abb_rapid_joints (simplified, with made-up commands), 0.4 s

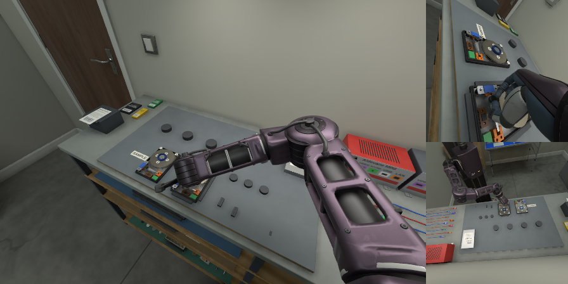R joints 89 14 -110 106 44 -68 93, 475 73 871, -1 0 -100, 97 25 -1, 2, tips 13 28 90, 16 47 91, 6 38 53, -9 36 47, -19 35 43. Torso joints 644. Base. Camera 131 -7 1371, 73 -3 -68, -5 -100 0
MoveAbsJ [88.8,13.7,-110.2,106.2,44.1,-68.0,93.5], v10, fine, tool0;
g_MoveTo 2.3;
Set_thumb [13.4,27.6,90.3];
Set_index [15.5,46.8,91.1];
Set_middle [5.8,38.2,52.6];
Set_ring [-8.7,36.0,47.1];
Set_little [-18.9,35.4,42.6];
Set_torso [644.1];
Set_base [0.0,0.0,0.0];

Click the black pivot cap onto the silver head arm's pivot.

MoveAbsJ [88.9,13.7,-110.1,106.4,44.7,-68.5,93.2], v10, fine, tool0;
g_MoveTo 2.5;
Set_thumb [13.3,25.5,90.9];
Set_index [15.5,48.5,91.5];
Set_middle [5.8,38.2,52.5];
Set_ring [-8.7,36.0,47.0];
Set_little [-18.6,35.4,42.5];
Set_base [0.1,0.2,0.0];
